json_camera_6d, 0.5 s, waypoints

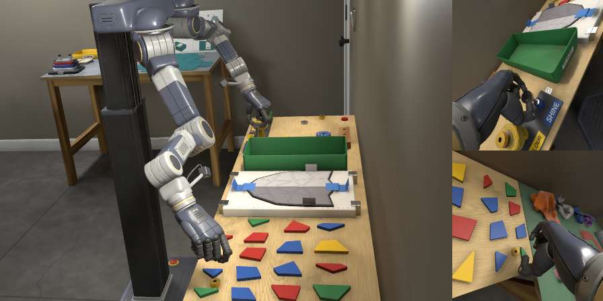R -34 253 1256, 8 92 38, 72 20 -66, 24, tips 16 20 106, 17 74 108, 6 44 74, -10 40 66, -22 39 60. L 116 -86 2018, 2 95 32, -72 -20 66, 14, tips 17 -26 106, 17 -67 108, 7 -44 64, -10 -43 57, -22 -42 51. Base. Camera 775, -8 -92 -38
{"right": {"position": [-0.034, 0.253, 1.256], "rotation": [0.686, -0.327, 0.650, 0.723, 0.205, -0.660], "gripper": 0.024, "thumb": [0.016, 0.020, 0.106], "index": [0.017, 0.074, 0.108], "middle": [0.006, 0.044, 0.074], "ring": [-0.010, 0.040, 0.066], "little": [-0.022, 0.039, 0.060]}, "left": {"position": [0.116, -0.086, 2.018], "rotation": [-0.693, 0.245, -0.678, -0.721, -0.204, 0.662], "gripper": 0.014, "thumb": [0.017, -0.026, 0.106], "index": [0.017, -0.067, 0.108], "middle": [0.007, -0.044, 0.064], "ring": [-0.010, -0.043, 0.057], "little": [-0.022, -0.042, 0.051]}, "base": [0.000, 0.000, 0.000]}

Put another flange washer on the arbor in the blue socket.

{"right": {"position": [-0.034, 0.253, 1.256], "rotation": [0.686, -0.328, 0.650, 0.723, 0.205, -0.660], "gripper": 0.024, "thumb": [0.016, 0.019, 0.107], "index": [0.017, 0.074, 0.108], "middle": [0.006, 0.044, 0.074], "ring": [-0.010, 0.040, 0.066], "little": [-0.021, 0.039, 0.060]}, "left": {"position": [0.118, -0.066, 2.027], "rotation": [-0.693, 0.245, -0.678, -0.721, -0.204, 0.662], "gripper": 0.000, "thumb": [0.017, -0.029, 0.105], "index": [0.018, -0.062, 0.106], "middle": [0.007, -0.044, 0.064], "ring": [-0.010, -0.042, 0.057], "little": [-0.021, -0.041, 0.052]}, "base": [0.000, 0.000, 0.000]}
